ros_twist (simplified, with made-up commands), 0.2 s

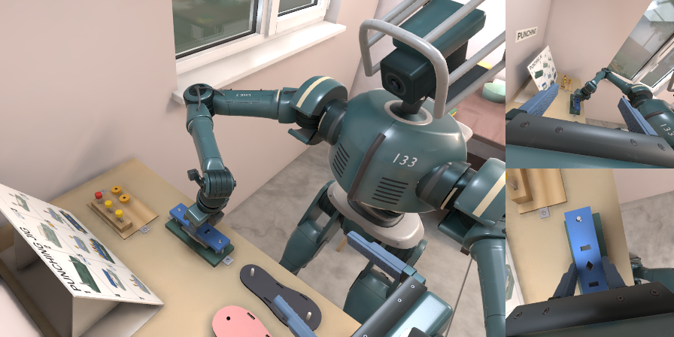R 390 -276 64, 4 -30 -95, -99 -14 1, 44. L 497 123 443, -13 -98 -18, -96 8 27, 110. Base. Camera 722 197 782, -56 -51 -66, -73 68 9

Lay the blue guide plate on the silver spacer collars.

right_twist: {linear: {x: 0.000, y: -0.001, z: -0.009}, angular: {x: 0.00, y: 0.00, z: 0.00}}
right_gripper: {position: 0.034}
left_twist: {linear: {x: 0.000, y: 0.000, z: 0.000}, angular: {x: 0.00, y: 0.00, z: 0.00}}
left_gripper: {position: 0.110}
cmd_vel: {linear: {x: 0.000, y: 0.000}, angular: {z: 0.00}}
